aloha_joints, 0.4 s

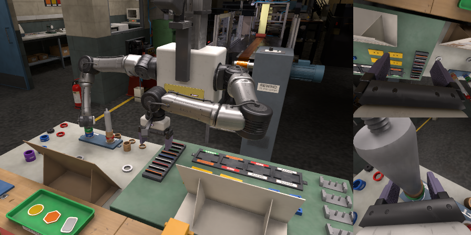R joints -31 89 -37 100 49 -88 -8, 63 -688 135, -64 -63 -44, -70 72 0, 64. L joints 87 25 -83 111 89 -96 86, 446 44 388, 0 0 -100, 0 -100 0, 94. Torso joints 466. Base. Camera 1111 426 865, -82 -37 -44, -42 91 2
[1.513, 0.438, -1.454, 1.941, 1.555, -1.674, 1.500, 1.00, -0.540, 1.561, -0.639, 1.750, 0.859, -1.531, -0.132, 0.68, 0.466, 0.000, 0.000, 0.000]

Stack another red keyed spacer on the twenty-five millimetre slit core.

[1.513, 0.438, -1.454, 1.941, 1.555, -1.673, 1.500, 1.00, -0.489, 1.593, -0.594, 1.870, 0.908, -1.663, -0.110, 0.68, 0.466, 0.000, 0.000, 0.000]
